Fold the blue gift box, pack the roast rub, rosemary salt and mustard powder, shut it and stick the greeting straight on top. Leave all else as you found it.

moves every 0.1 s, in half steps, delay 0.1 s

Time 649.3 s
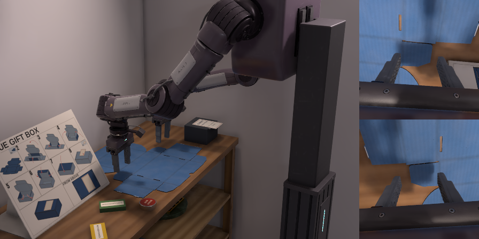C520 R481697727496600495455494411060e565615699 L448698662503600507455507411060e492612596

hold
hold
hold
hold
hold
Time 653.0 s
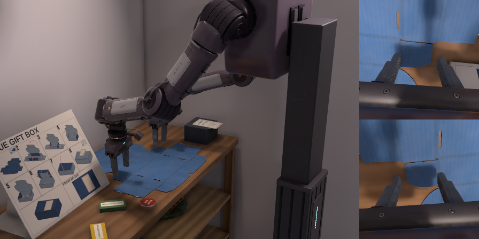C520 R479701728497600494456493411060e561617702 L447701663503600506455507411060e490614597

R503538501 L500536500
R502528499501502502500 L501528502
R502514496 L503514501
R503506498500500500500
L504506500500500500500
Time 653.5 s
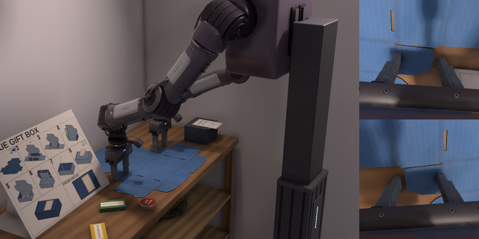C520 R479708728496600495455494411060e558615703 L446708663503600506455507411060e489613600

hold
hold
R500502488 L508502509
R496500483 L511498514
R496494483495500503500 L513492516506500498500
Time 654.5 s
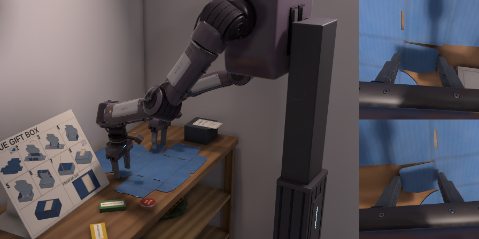C520 R478703725494599488455487412061e559616701 L448703665506599512456514411061e490614598

R494470480487500506500 L510470520513500494500
R491474475491500504495 L513474525509500496495
R486480464 L520478535
R482484454495498503475 L525482543505500497475
R480494451492498505500 L526490548509502496500
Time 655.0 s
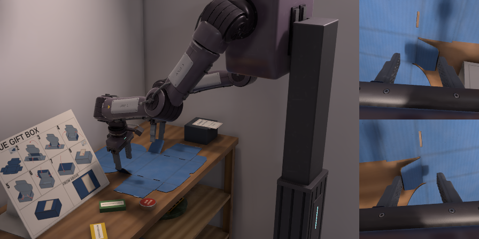C520 R476695721491598482455480413051e560617698 L450695669508598518457520412061e491614597

R481512453485498507477 L526506548516502492466
R485528462478498507500 L522526538518502488500
R489536469477500508500 L517534530520500487500
R492542472479502509500 L515540524518498491500
R488538470487500509500 L516534528516500495500
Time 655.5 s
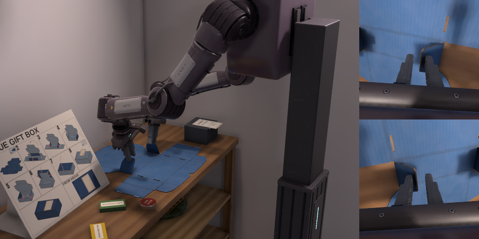C520 R471697711485594468458465417020e556616694 L455697679516594531459535416019e492614601

R489526472493500507500 L516526525
R498528475 L517526515
R500524486 L513524509
R503518493 L506518506502500499500
R502508499 L502510503
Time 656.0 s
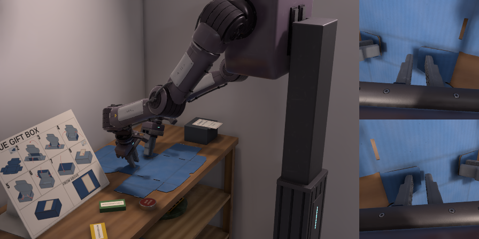C520 R468705706481591464459459418020e552613697 L457705684517592536459540418020e493615605

R503506498502500499503 L503504501500500500503
R504494502503500498503 L501492497497500502500
R509476506505500497508 L499476491492500503509
R520450513510500493500 L501450480489500505500
R529436512515500493500e535522484 L509436473485500507500
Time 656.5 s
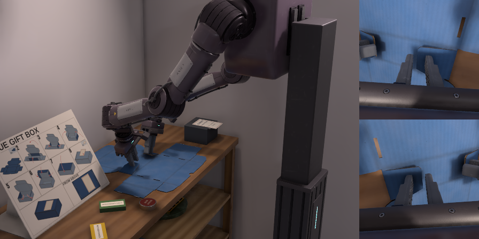C520 R469700708484594468458465416028e556616693 L457700683516594532458535416026e494615602

R522454505511500495500e519510504 L509454477489500505500
Re499498520
R507494503502500499511 L505496497498500501511
R531478499508500495500e525512494 L520478480492500505500
R563460495516498492508 L542460454482500509508
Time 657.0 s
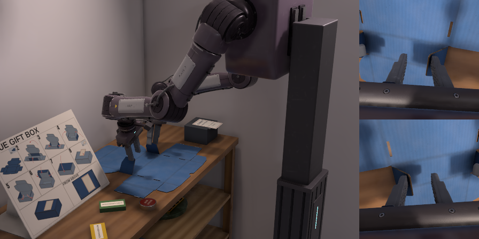C520 R473693709487596475457471414039e560618694 L458693679513596526458529414039e495616600

R590466492519500493500 L560466435482500509500
R601486490516500492505 L569484427485500507505e531516456
R602506496510500493500 L569506422486500504500
R601520502508500495505 L564520423489500502504
R600526504507500496500 L562526422492500503500
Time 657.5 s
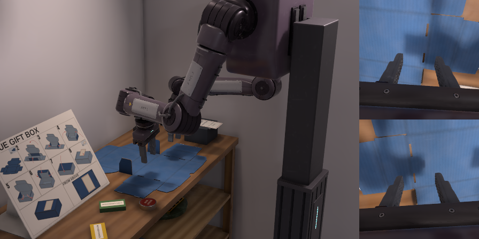C520 R497689707493599488455487412057e580626685 L474689661505599512456513411057e504621587

R598526501507500496500 L561526425492500503503
R585530500505500497500 L553530435494500502500
R567536500503500498500 L541536450495500503500
R539536501503500498500 L525536469
R516530502502500499503 L510530486
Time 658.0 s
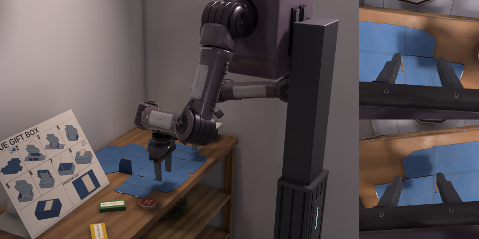C520 R519698707496600494455493411057e601627684 L488697643503600506456507411060e513621568

R506518501 L502516496
L502504499
hold
hold
R502498499
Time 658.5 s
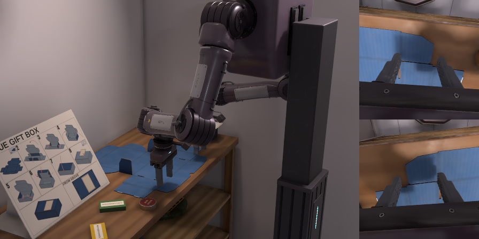C520 R520701707497600494455493411060e604626687 L488701642503600506456507410060e513620565

hold
hold
hold
hold
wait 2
R502518499500498500500 L502518499
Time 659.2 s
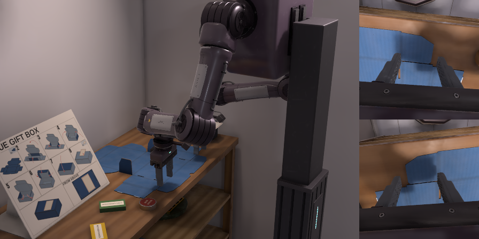C520 R520701707497600494455493411060e604626687 L488701642503600506456507410060e513620565

R501536502 L502536499
R501536502 L503536501
R498524497 L505526504500500500500
R499512491 L508512509
R496502486 L509500513
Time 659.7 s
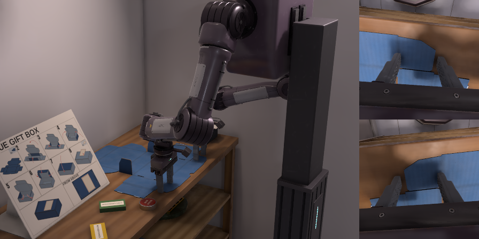C520 R520708707497600494456493411060e603626691 L489708643503600506456507410060e512620566

R496496486498498501500 L507494510502500499500
R499488491495498503500 L502488503503500498500
R496478491490500507500 L506478506509500496500
R496472491487500506500 L506472506513500494500
R496468486484500508500 L508468509516500492500
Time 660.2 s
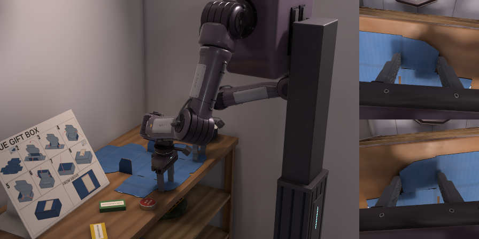C520 R519706705495600491456490411061e603626689 L489706644504600508456509410060e513620566

R495468484484500508500e476502456 L509466513519500493500
R494472480489500512500 L512470518516500499500
R491476475495502515495 L513474525514498507496
R487478465504504521500 L518476536515496516500
R482482457508506528475 L525480546517494522475
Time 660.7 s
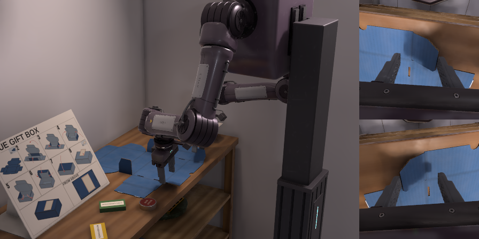C520 R518698703487598484457479412061e602626679 L490698647505598520457520412061e515619561

R482492450503506534500 L529488548524494523500
R482510450494506535476 L530502550532494517465
R487528461490508533500 L523526535534492512500
R490534470487508532500 L518534524533492510500
R495540477491510530500 L515540516528490513500
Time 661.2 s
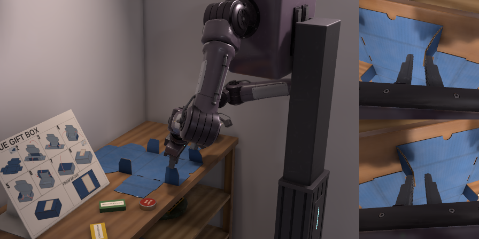C520 R513692692457590489459470414017e621622684 L496692658482589541457531415018e515613551

R485526469497512533500 L515524531526488519500e523512514
R493526471506514532500 L517526522520486523500
R498528478511512528500 L517528515516486525500
R501526487512512526500 L513526509514488525500
R501520494510512522500 L507520503510490522500
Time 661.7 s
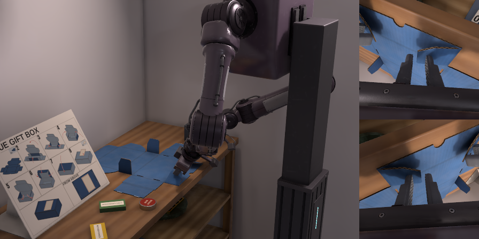C520 R510702686433574496460459418019e627619678 L499702663462574555460541418020e523617555

R502510496506506513500 L503510501506494513500
R503506498502502503500 L502504499500498504500
R505498504504502500500 L500496496496498505500
R507486510512502500503 L498484489494498509500
R509470518520504501500 L494470483489496516500
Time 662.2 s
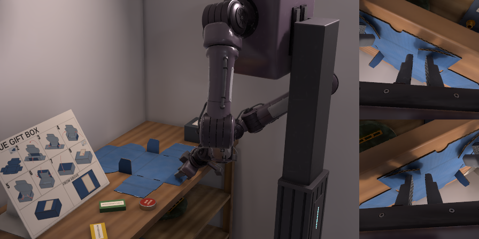C520 R511703686425566505460461417019e628618675 L499703663450566556459539417020e528620559

R514462522527506502500 L491462475486494523500
R515470526530504502500 L489470472483494525500
R511484531533504503500 L484484472481496526500
R506504534533502500496 L478504474480498525500
R501518535529502498495 L472520475479498523497
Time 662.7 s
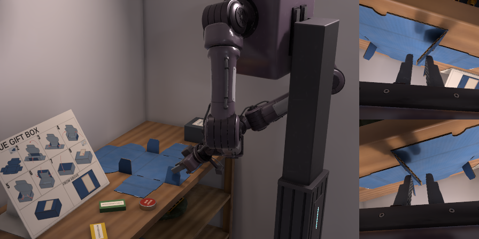C520 R514696693424561524457482412022e632616672 L496696657435561545456518412020e532620559

R496524531522502498500 L475526483482498516500e497512528
R495524522517500496500 L481524489488500510500e494510523
R499516510 L490516495493500504500
hold
hold
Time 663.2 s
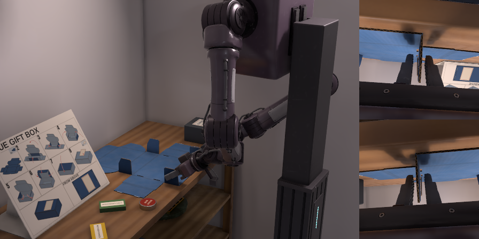C520 R513702700426557536456500410017e627619672 L490702653427557536456500410017e532623565

R502498499 L503498498
hold
hold
hold
hold
hold
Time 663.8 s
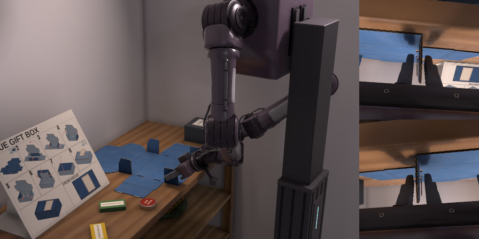C520 R513702700426557536456500410017e627619672 L490702652427558536456500410017e532623565

R502500499 L502500499
hold
R499500498 L500500500
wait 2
R499500503500500500497 L500500500500498500497
R498500504500500500483 L499500503500498500483
hold
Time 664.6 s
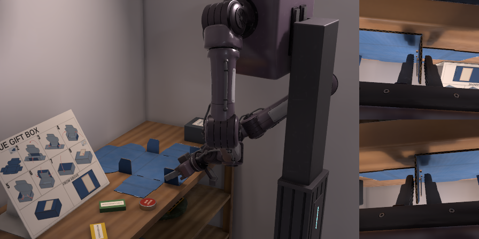C520 R513702700426557536456500410017e626619672 L490702653427558536456500410017e532623565

hold
hold
hold
hold
R503498501501500497500
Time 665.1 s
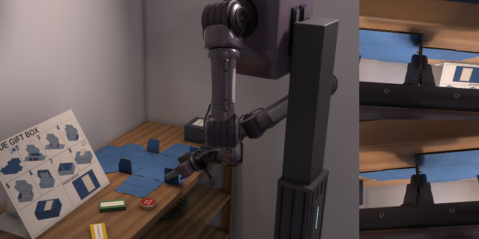C520 R513702700426557535457500410002e626619672 L490702653426558536456500410002e532623566

R506498498495500489500 L507498496493500490500
R511496495489502476500 L512496492488500477500
R520496490487502468500 L518496488485500469500
R527496487484502468500 L526496485486500466500
R534498486484502468500 L530498483486500466500
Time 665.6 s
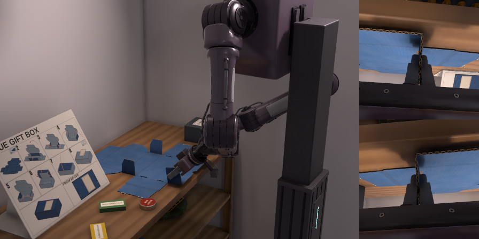C520 R515701698438573530457500410002e627618672 L493701651438573530456500410002e531621562

R535498484486502466500 L532498484484502468500
R531500485487502468500 L528500484484502468500
R526500488485502469512 L525500487485500469500
R516500492486502471500 L516500492486500471500
R508500497488500474500 L508500497487500473500
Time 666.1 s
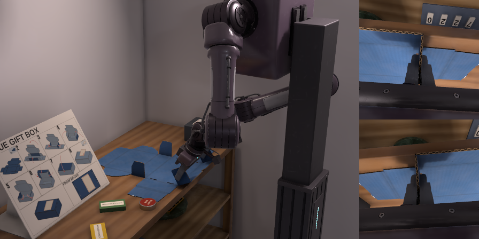C520 R523701694462591518456500410002e626618670 L500701648462591519456500410002e531619557

R500500500493500481500 L500504500486500471500
R495498503495500489500 L497506502484500468500
R492496505503500505500 L494508502483500466500
R490492507511500521500 L494508502481500467500
R492492503512500526500 L494510502482500469500
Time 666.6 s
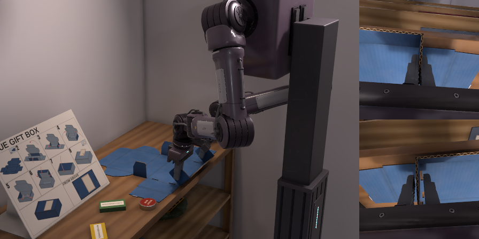C520 R522700695469594516455500410014e621621671 L499701648490599505455500411002e540622565

R494492502511500524500 L496510500484498468500
R494494502511500521500 L496512500484498468500
R492494503511500521500 L495512503483500470500
R489496505512500526500 L498510501491500482500
R487496506514500529500
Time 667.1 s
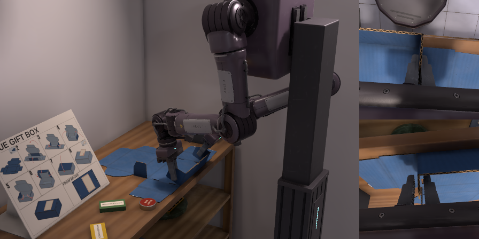C520 R519699696449582526455500411014e628618670 L497702649520598490455500411002e543626587

R494496502510500520500
hold
R500498500501500502500
R500498500500500500486
hold
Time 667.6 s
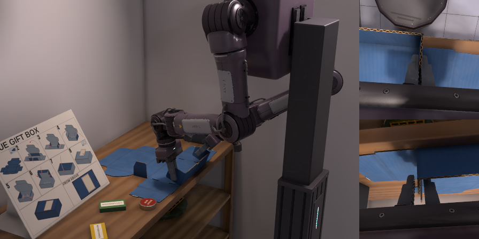C520 R518698697440574530455500411014e630617670 L497702649520598490455500411002e543626588

hold
hold
R500500500
R501500502
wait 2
L500506500500500500528
hold
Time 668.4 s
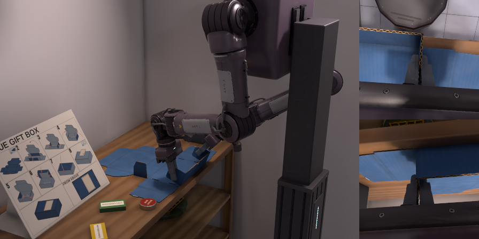C520 R518698697440574530455500411002e630617670 L497702649520597490455500411002e543626588

hold
R501500502501500502500
hold
hold
hold
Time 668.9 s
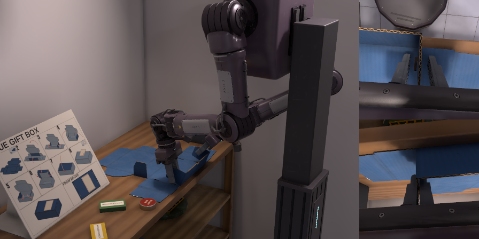C520 R518698697440574530455500411002e630617670 L497703649520597490455500411030e543626588

hold
R500504500497500492500
R497510502493500481500 L502500499
R492514503487500473500 L495498503
R492516503484500468500 L479494509
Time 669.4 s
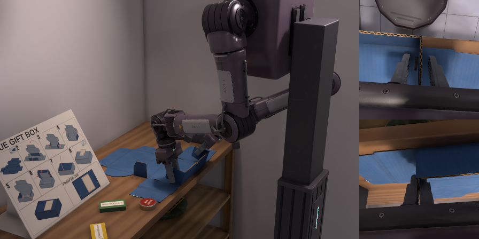C520 R517699698446580527455500410002e628618671 L497703649520597490455500411030e543626588

R493518504483500466500 L456492521499500498504
R493518504484500468500 L434494531497500495500
R494516502488500474500 L418496536493500490500
L413498542493500485500
L415498541492500484500
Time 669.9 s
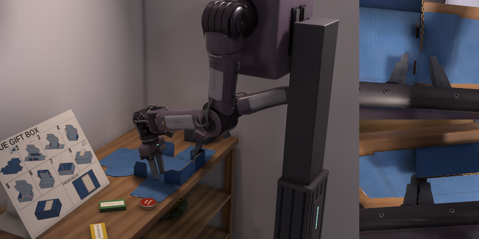C520 R515702699470594515455500410002e615623672 L480702657526596487455500411034e531626600

L420496538493500485500
L431496530494500487500
L453498523496500491500
L473498513497500495500
L491498504499500498500
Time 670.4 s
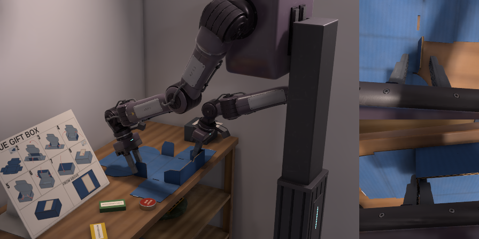C520 R515702699470594515455500410002e615623672 L462702666537591481455500411034e505615620

hold
hold
hold
R502506499 L503500501500500500480
L504500502500500500466
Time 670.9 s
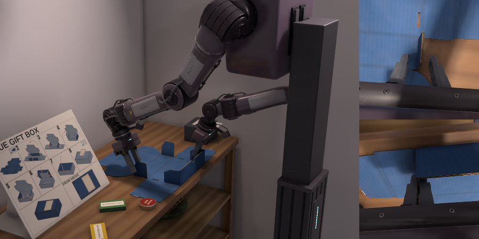C520 R515702699470594515455500410002e615623672 L462702666538591481455500411034e502613622

hold
hold
hold
hold
hold
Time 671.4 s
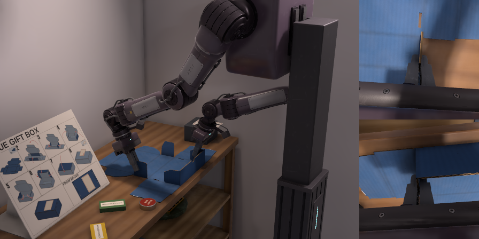C520 R515702699470594515455500410002e615623672 L462702667538591481455500411002e502613622

L502498499501500502500
L505494497506500513500
L507490496512500526500
L510488493516498532500
L512490492517500534500
L512492492517500534500
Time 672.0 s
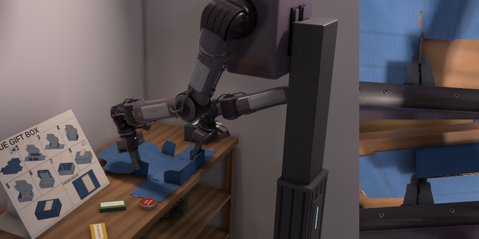C520 R515702699470594515455500410002e615623672 L463700666523597488456500410002e514621613

L512492492517500534500
L512494492516500535500
L513494494516500535500
L513496494517500534500
L515496493518502536500
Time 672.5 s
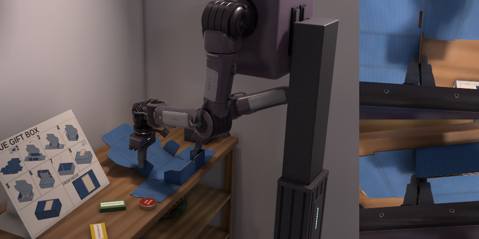C520 R515702699470594515455500410002e615623672 L466697664491600504456499410002e527627593

L515498493517502534500
L515498493517500534500e482486424
L515500493516500535500e475484435
L516502492517502534500e483486451
L516504492516502532500
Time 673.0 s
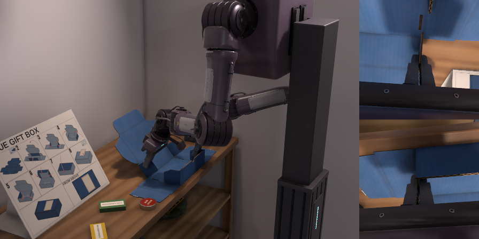C520 R515702699470594515455500410002e615623672 L470696663459589519456500410002e526624572

L516504492516500532500
L516506492516500532500
L515508493514500534500
L515508493514500534500
L515510493516502532500
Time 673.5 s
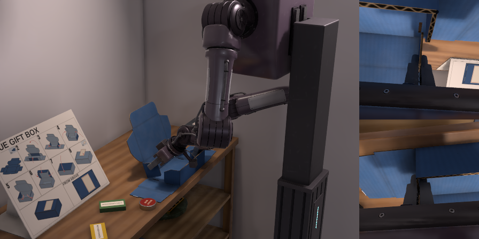C520 R515702699470594515455500410002e615623672 L474696660433567532456500410002e527623567

L515512493516502532500
L513512494513500532500
L509510496507500519500
hold
hold
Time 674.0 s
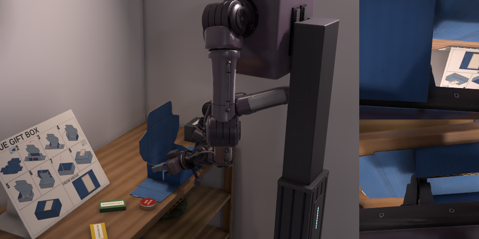C520 R515702698470594515455500411002e615623672 L477697659419543540456500410002e532624572

R503506501500500500514
hold
hold
hold
hold
hold
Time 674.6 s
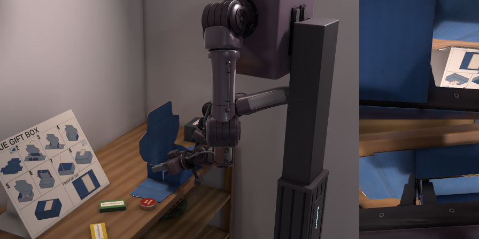C520 R515703699470594515455500410015e615623672 L477697659419543540456500410002e532625572

hold
hold
R502498499
R501488497
R501476497500500500496
